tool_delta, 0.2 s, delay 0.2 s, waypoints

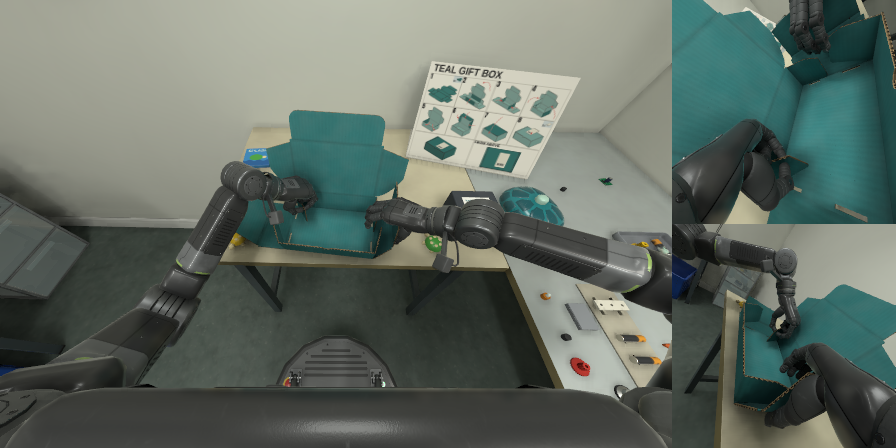R 112 481 312, -29 94 20, -79 -35 50, 60, tips 14 5 126, 21 79 125, 4 81 125, -12 84 121, -27 88 109. L -93 517 414, 2 99 15, -84 10 -53, 0, tips 17 -36 106, 19 -49 108, 6 -46 60, -10 -43 56, -21 -42 51. Base. Head 0 52. Camera 555, 0 82 57, 100 0 0

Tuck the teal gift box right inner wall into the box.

R511513507500490530489t502507499i500498500m500496500r500494500l500499500 L503501509499502500501t503482488i504515488m500501503r500501501l500500501 B500499500 E500499
